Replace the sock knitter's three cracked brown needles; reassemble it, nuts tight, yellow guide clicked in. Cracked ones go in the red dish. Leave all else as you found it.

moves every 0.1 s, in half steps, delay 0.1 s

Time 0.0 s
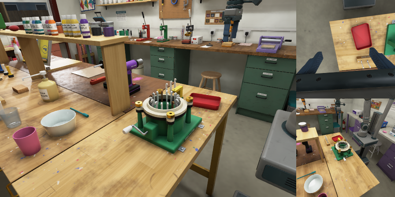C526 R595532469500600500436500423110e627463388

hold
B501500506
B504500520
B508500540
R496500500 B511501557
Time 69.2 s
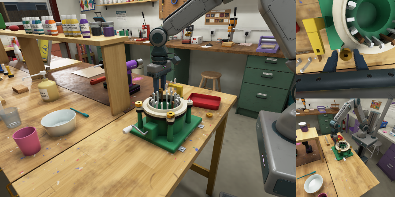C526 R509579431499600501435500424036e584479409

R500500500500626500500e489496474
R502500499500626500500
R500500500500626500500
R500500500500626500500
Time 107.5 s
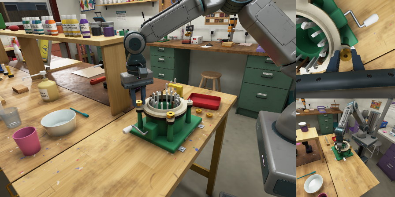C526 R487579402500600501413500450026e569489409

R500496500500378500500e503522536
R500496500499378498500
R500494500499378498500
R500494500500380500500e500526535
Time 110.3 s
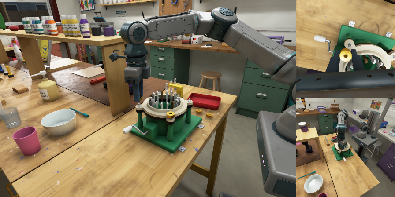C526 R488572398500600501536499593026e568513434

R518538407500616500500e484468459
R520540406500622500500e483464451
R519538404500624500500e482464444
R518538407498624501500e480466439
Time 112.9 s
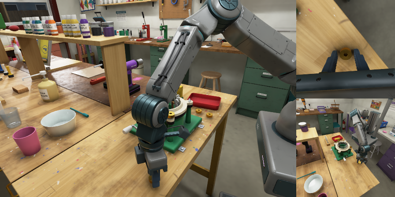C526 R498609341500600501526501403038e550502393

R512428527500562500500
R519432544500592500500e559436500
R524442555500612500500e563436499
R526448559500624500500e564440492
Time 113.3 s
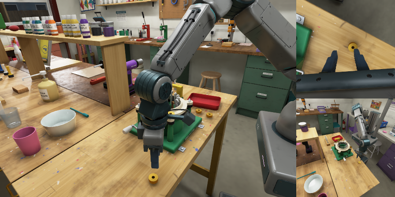C526 R501595348500600501478500402038e559491393

R524450559500626500500e565442485
R526450559500626500500e564448481
R526450559500626500500e563452479
R526450559500626500500e560458478
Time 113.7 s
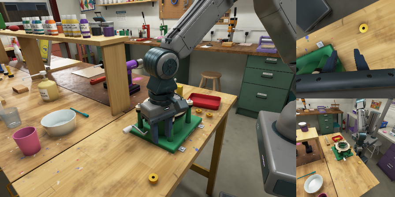C526 R506586358499600500416500445038e572479390

R526450559500626500500e558464477
R524450559502626499500e556468478
R524452559499624498500e550474480
R523458553499616498500e543478483
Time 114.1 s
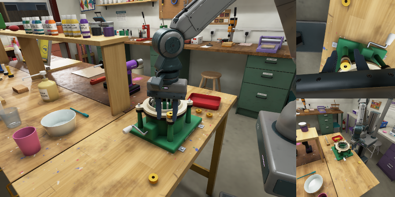C526 R512575371499600501408499540038e585471386

R521472548500602500500e534484487
R514500531502568499500
R507524516502536499500
R502526505
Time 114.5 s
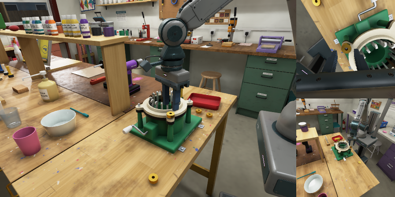C526 R515570379499600500446500584038e591468383

hold
R500500500500500500500
hold
hold
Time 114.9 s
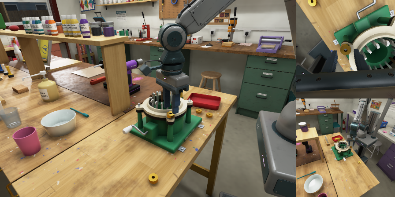C526 R516573380500600501451499587038e590469384

hold
hold
hold
R500498500
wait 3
R500514500
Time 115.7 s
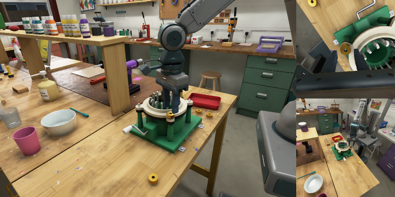C526 R515573380500600500451500587038e590469384

R500526500
R500534500
R500530500
R503518501
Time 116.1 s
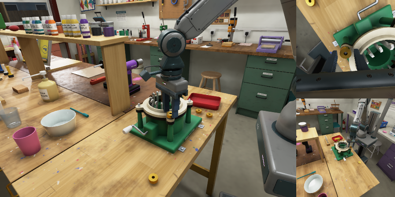C526 R515577380500600500451500587038e588470384

R501506502
R500500500
R500500500500500500462
hold
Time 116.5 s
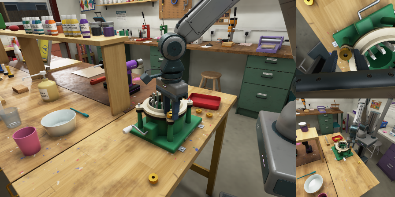C526 R515580380500600500451500587037e587470385

hold
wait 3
R500500500500450500500
R500500500500400500500
R500500500498374501500e502504530
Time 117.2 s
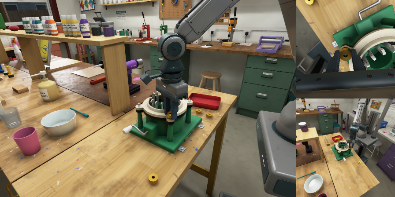C526 R515580380500600501442499581026e587470385

R500500500498372501500
R500500500498372501500
R500500500500372500500
R500500500500372500500e501510537
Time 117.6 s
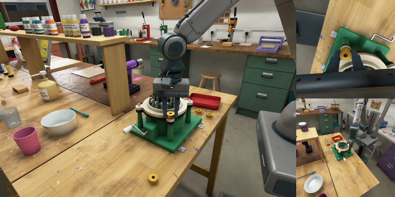C526 R515580380500600501400500506026e587471390

R502500499499372498500
R502500499499372498500
R502500499499372498500
R502500499499372498500e497516547
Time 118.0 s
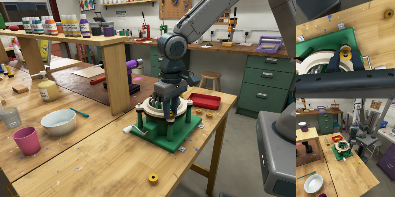C526 R515580380499600501432500426026e587473397

R502500499499372498500
R503500501499372498500
R503500501499372498500e495528554
R503498501500372500500
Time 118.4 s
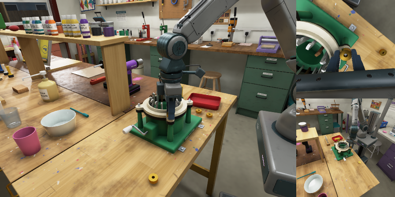C526 R515580380499600501515501401026e587477406

R501498502500372500500e491536559
R501498502500372500500
R501498502500372500500
R501498502500374500500e488546558
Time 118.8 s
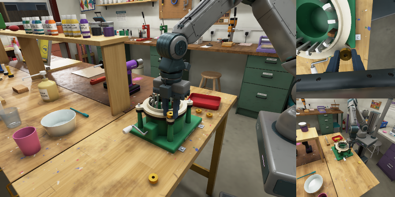C526 R515580380500600501586500450026e585483418

R501498502500374500500
R501498502500372500500
R501498502500372500500e487556549
R501498502500372500500
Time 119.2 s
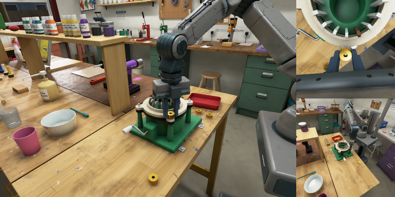C526 R515580380500600501594500535026e583492429

R501498502500372500500
R501498502500372500500e484556538
R501498502500372500500
R499498503500372500500
